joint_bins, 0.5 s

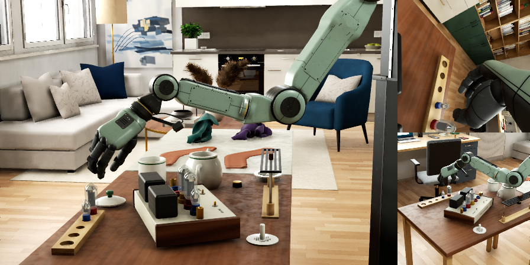R joints 12 29 77 5 -61 -53, 793 -148 167, 24 -46 -86, 87 49 -2, 37, tips 20 28 148, 30 84 150, 8 84 150, -13 48 80. Torso joints 694. Base. Camera 1220 1371 548, -41 -89 -18, -91 42 -1

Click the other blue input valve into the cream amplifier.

138 157 62 144 165 104 81 128 128 128 128 128 128 128 128 128 128 128 128 128 128 128 128
